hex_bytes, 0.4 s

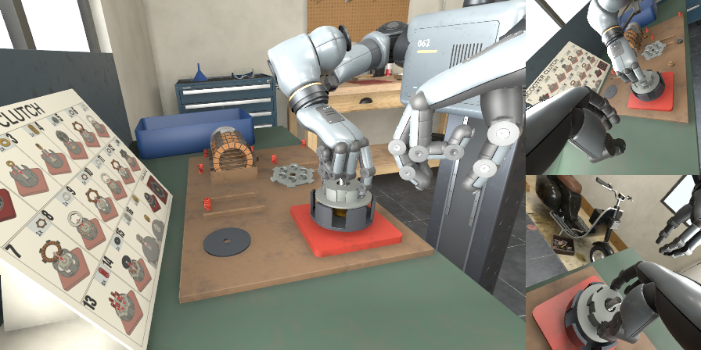R 121 212 457, 1 100 -1, 54 -1 -84, 33, tips 17 12 124, 26 79 125, 6 45 63, -14 43 56. L 182 125 281, 1 100 -1, 82 -1 -57, 26, tips 16 -26 124, 25 -68 125, 6 -68 125, -13 -40 66. Base. Camera 310, -2 38 92, 100 6 0

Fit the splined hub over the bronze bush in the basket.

7FE80182F800800800D01800800800800800800800800800800800800800800800800800800BBC800800800800800800800800800800800800800800800
